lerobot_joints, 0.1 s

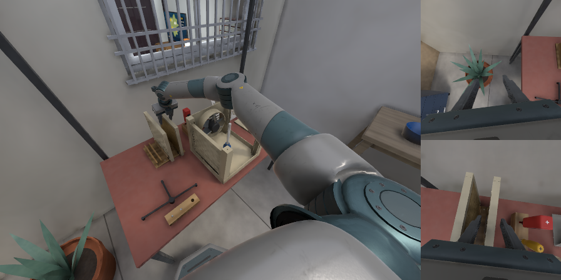R joints 88 15 -106 55 -95 54 33, 876 -119 229, 41 8 -91, 20 -98 0, 56. L joints 108 89 -99 137 -107 88 72, 460 485 373, 38 17 -91, 42 -91 0, 69. Torso joints 768. Base. Camera 124 -37 777, 61 -33 -72, -47 -88 0
{"right_j1.pos": 88.4, "right_j2.pos": 15.1, "right_j3.pos": -106.3, "right_j4.pos": 54.8, "right_j5.pos": -95.5, "right_j6.pos": 53.8, "right_j7.pos": 33.2, "right_grip.pos": 44, "left_j1.pos": 107.7, "left_j2.pos": 88.8, "left_j3.pos": -99.2, "left_j4.pos": 136.7, "left_j5.pos": -107.5, "left_j6.pos": 87.8, "left_j7.pos": 72.3, "left_grip.pos": 54, "t1.pos": 768.3, "forward.pos": 0.0, "left.pos": 0.0, "turn_left.pos": 0.0}

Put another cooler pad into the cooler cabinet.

{"right_j1.pos": 88.4, "right_j2.pos": 15.1, "right_j3.pos": -106.3, "right_j4.pos": 54.8, "right_j5.pos": -95.5, "right_j6.pos": 53.8, "right_j7.pos": 33.3, "right_grip.pos": 12, "left_j1.pos": 107.7, "left_j2.pos": 88.8, "left_j3.pos": -99.2, "left_j4.pos": 136.7, "left_j5.pos": -107.5, "left_j6.pos": 87.8, "left_j7.pos": 72.3, "left_grip.pos": 54, "t1.pos": 768.3, "forward.pos": -0.1, "left.pos": -0.2, "turn_left.pos": 0.0}
